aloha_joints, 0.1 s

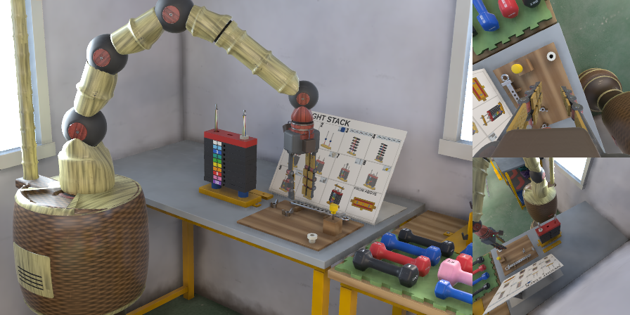R joints 59 20 27 79 0 53 55, 357 -537 857, 0 0 -100, -91 41 0, 42. Torso joints 91. Base. Camera -1257 -1561 1562, 75 58 -30, 62 -79 1
[1.027, 0.352, 0.478, 1.387, 0.004, 0.923, 0.963, 0.32, 0.091, 0.000, 0.000, 0.000]

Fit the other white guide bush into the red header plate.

[1.092, 0.454, 0.477, 1.310, -0.005, 0.890, 0.965, 0.32, 0.091, 0.000, 0.000, 0.000]
